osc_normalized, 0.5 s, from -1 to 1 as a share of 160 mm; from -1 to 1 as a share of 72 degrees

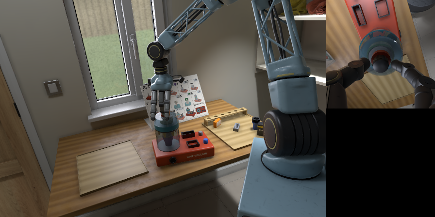R 584 -218 272, 1 0 -100, -28 96 0, 41, tips 0 -33 176, 30 124 157, 0 31 178, -30 124 157. Base. Camera 119 649 699, 44 -80 -40, -89 -44 -10

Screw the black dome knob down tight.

[-0.002, 0.000, 0.001, -0.001, -0.001, 0.464, 0.65, 0.000, 0.060, -0.010, 0.000, 0.000, 0.000, 0.000, -0.085, -0.019, 0.000, -0.011, 0.006, 0.000, 0.000, 0.000]
